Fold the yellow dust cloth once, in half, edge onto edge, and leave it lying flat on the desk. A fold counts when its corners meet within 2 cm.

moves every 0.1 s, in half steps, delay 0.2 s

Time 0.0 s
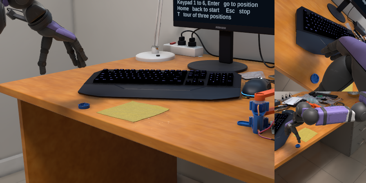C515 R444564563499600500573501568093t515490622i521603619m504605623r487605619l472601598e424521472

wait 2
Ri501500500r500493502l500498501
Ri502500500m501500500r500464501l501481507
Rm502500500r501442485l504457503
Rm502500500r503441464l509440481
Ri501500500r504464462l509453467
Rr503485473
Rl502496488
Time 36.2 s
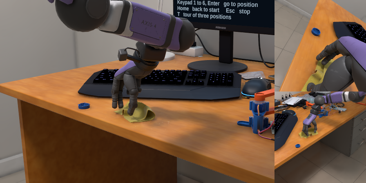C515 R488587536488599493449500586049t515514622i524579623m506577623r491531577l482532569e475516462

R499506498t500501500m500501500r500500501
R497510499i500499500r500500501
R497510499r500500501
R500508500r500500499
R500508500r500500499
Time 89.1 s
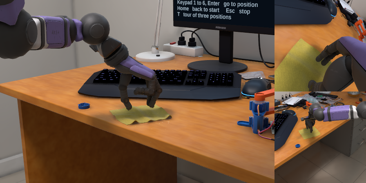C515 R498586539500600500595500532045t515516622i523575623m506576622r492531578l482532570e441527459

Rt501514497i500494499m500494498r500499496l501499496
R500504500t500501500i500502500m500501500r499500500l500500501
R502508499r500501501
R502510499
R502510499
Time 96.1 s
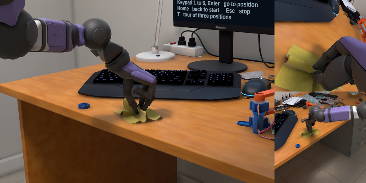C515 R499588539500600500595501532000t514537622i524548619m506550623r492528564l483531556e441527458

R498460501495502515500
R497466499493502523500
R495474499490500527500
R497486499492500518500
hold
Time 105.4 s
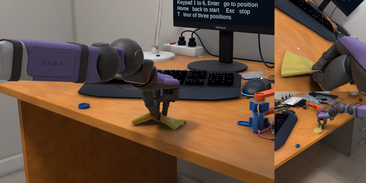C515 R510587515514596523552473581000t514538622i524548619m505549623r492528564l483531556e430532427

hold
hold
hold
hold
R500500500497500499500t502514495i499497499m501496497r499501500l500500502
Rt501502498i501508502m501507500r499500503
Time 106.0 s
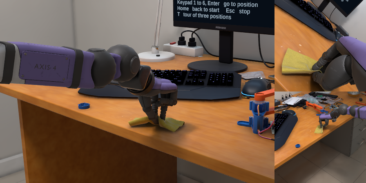C515 R510588515515596523552472581000t514538622i524548619m505549623r492528564l483531556e429532426

R500498500497500502500t501489500i501520504m501519501r499502509l500500509
R499498498493500504500t500483500i501522503m500517500r500501508l500501512
R498498497493500504500i499517501m500516500
R496498493493500504500i499507500r500501503
R497498490491500505500r500501503
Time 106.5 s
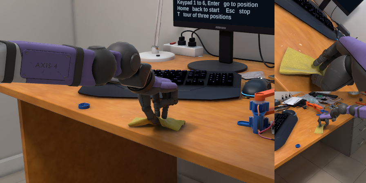C515 R510587514513597520552476582026t515527622i525568623m506567623r492530574l482531566e430532426

R498496492491500505500m500501500l500501502
R496492493491500505500r500501502l500501502
R496488493491500505500
R498484497
R501478497497500502500
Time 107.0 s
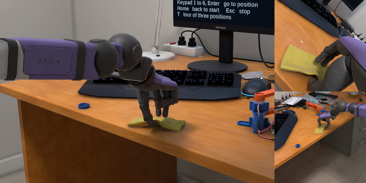C515 R508586512509599512553485583036t515522621i524573623m506573623r492531578l482532570e430532426

R499468494496500505500
R500456493494500506500
R502444487491500505500
R501436483490500506500
R504438479491500508500
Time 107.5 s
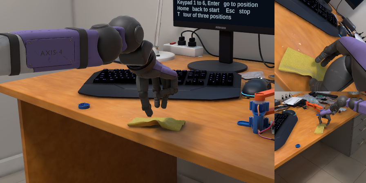C515 R508577510505600508554491584036t515522621i524573623m506573623r492532578l482532570e432532428

R506448478492500507500
R507462480493500504500
R504476484495500503500
R501490490
hold
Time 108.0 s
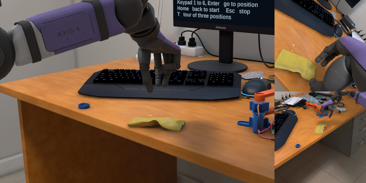C515 R509563504501600500555499584036t515522621i524573623m506573623r492532578l482532570e440532432

hold
R501500502
hold
R501502502t500503501i500494500m500496500
R509514507500506500500t500504501m500495500
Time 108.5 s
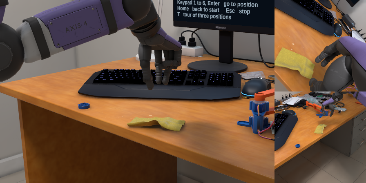C515 R509563503501600500555500584036t515522621i524573623m506573623r492532578l482532570e441531433

R514526512500514500500t500504500m500495500
R517536513498518501500m500499500
R519540512498520501500t501507498i499497499m500497499r500499498l501500499
R521540511500522500500t500502500i499500500m500499500r499500500l500500501
R518544510499522498500t500502500i500499500m500498500r500500499l501500500
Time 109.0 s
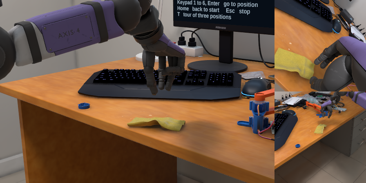C515 R512569506499600499563501578026t515526622i524567623m506568623r492532578l482532570e437532431

R521550511499524498500t500505498i500497499m500497499r500499496l501499498
R522556513499526498500t500499500i500501500m500501500r500499500l500500501
R517552509499524498500r500500501
R509538504499518498500m500502501l500501502
R503520501t500499501
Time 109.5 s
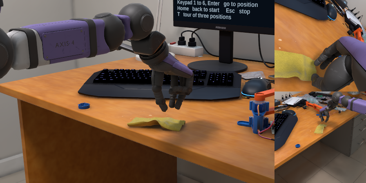C515 R517582509498600499578502563020t515530621i523565623m506566622r492531577l482532570e438532433

hold
R500502500500502500500
hold
R500500500500500500500
hold
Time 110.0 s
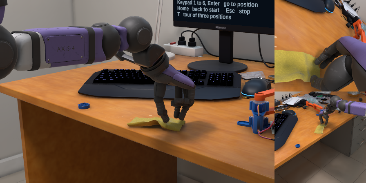C515 R518586510498600499582502558024t515528622i523567623m506567623r492531578l482532571e438532433

hold
R500504500
R501506502
R501508502
R500510500
R499510498
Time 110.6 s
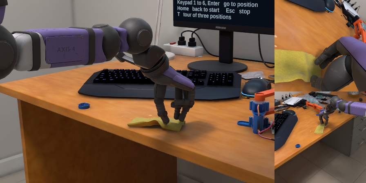C515 R518587510499600499582502558024t515528622i523567623m506567623r492531578l482532571e438532434

R500510500
R500508500
R500508500
R500510500
R500510500
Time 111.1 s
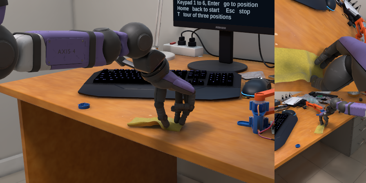C515 R518589510498600499582502558024t515528622i523567623m506567623r492531578l482532571e438532433

R500508500
R499500498
Ri501501500
hold
hold
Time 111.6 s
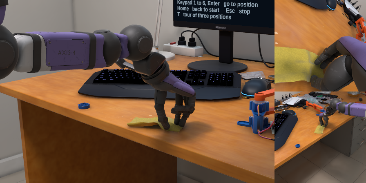C515 R518590510499600499582502558024t515528622i523567623m506567623r492531578l482532571e438532434

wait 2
R498502501
R498504501
Ri499501500
hold
Rm501501500
hold
R499502498
R499492498500496500500i501501500
R497480499500490500500m500501501
R495460499500486500500
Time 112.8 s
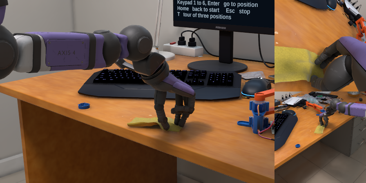C515 R518589510499600499581502559024t515528622i523568623m507567623r492531578l482532571e438532433

R488446495502480499500i500499500m499500500
R475440494502476499500
R466442490500474500500
R466452490500478500500
R472468491501484502500
